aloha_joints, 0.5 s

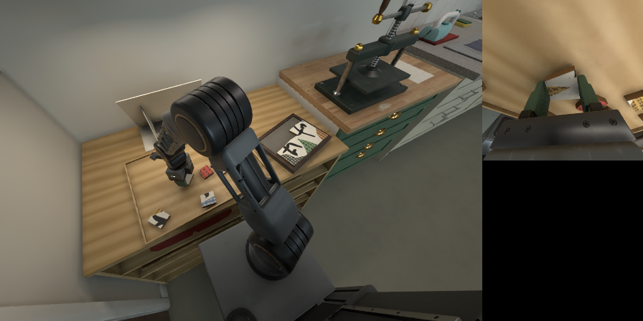R joints -23 28 115 0 37 -31, 441 160 36, 0 0 -100, 81 -59 0, 50. Torso joints 448. Base. Head -27 54. Camera 5 133 666, 52 -27 -81, -46 -89 0
[-0.398, 0.492, 1.999, 0.000, 0.647, -0.547, 0.53, 0.448, 0.000, 0.000, 0.000, -0.476, 0.943]

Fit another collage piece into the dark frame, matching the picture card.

[-0.207, 0.378, 2.077, 0.004, 0.685, -0.372, 0.50, 0.448, 0.000, 0.000, 0.000, -0.476, 0.942]
